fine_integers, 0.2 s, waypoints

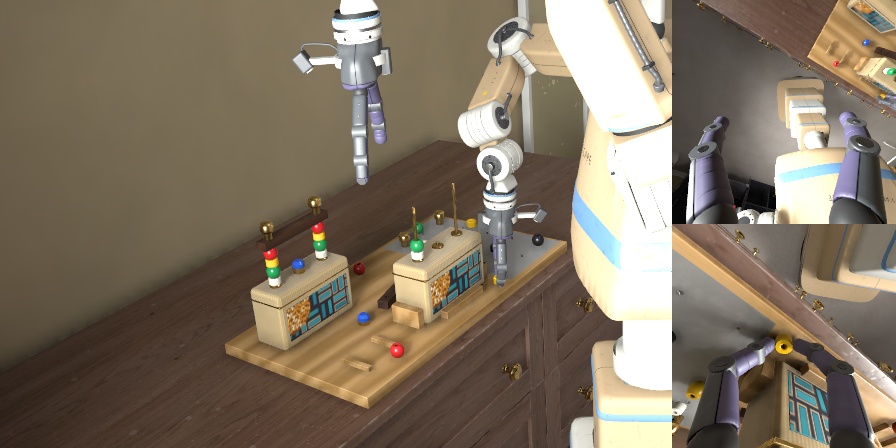R 251 -336 39, 5 0 -100, -11 99 0, 19, tips 0 -19 146, 0 17 147. L 375 165 474, 0 0 -100, 0 -100 0, 126, tips 0 75 146, 0 -74 147. Base. Camera 158 1274 858, 22 -89 -39, -97 -19 -12
25056,-33625,3869,-1723,30842,16,1929,0,-1857,14591,0,1733,14665,37471,16456,47410,-31404,-9,26,12610,0,7456,14602,0,-7404,14656,0,0,0

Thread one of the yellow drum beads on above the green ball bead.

24864,-32644,10869,-1722,30817,93,85,0,-153,13881,0,-669,13595,37472,16441,47410,-31412,-8,11,12610,0,7456,14602,0,-7404,14656,74,68,9
